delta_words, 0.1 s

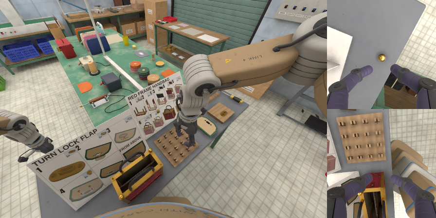R 80 465 254, 0 100 0, 52 0 -85, 30, tips 0 -24 146, 0 23 147. L -554 656 257, 0 100 -1, -91 1 42, 30, tips 0 24 146, 0 -23 146. Base. Head 0 48. Camera 729, 0 75 67, 100 0 0

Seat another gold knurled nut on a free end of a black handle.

R right 0 tipaway 0 close 1t500500500i500500500 L left 1 down 8 away 1 tipaway 1 close 1t500500500i500500500 B500500500
